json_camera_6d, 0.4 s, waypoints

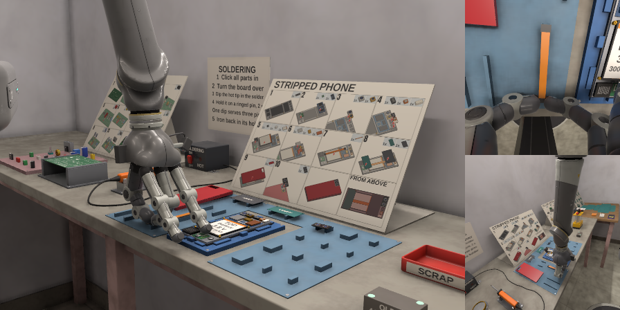R -148 126 918, 5 99 13, 68 6 -73, 5, tips 0 -16 158, 30 117 164, 0 12 160, -30 116 164. Base. Camera 308, 0 -98 -19
{"arm": {"position": [-0.148, 0.126, 0.918], "rotation": [0.729, -0.125, 0.673, 0.683, 0.064, -0.728], "gripper": 0.005, "thumb": [0.000, -0.016, 0.158], "index": [0.030, 0.117, 0.164], "middle": [0.000, 0.012, 0.160], "ring": [-0.030, 0.116, 0.164]}, "base": [0.000, 0.000, 0.000]}

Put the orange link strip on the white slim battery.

{"arm": {"position": [-0.148, 0.122, 0.918], "rotation": [0.738, -0.123, 0.664, 0.673, 0.058, -0.737], "gripper": 0.000, "thumb": [0.000, -0.014, 0.157], "index": [0.030, 0.120, 0.160], "middle": [0.000, 0.009, 0.159], "ring": [-0.030, 0.120, 0.161]}, "base": [-0.001, 0.000, 0.000]}
